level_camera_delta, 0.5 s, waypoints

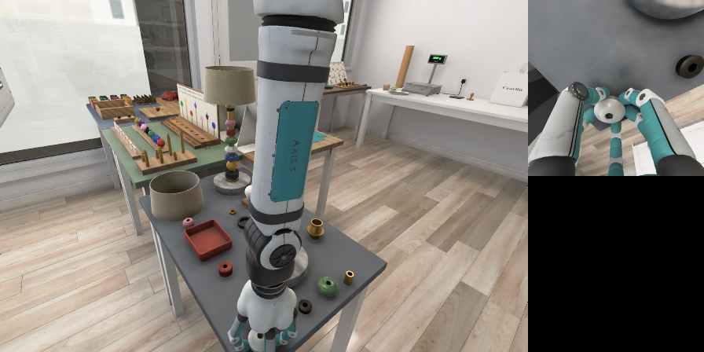R 20 509 282, 0 100 0, 67 0 -75, 38, tips 0 -30 147, 19 -6 147, 12 18 148, -18 25 149, -37 -12 148. Base. Camera 528, 2 48 88, 100 -4 0

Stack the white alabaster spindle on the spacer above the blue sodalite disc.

R500446507500500500486t500505499i501498500m500495496r507489493l501501497 B500501500
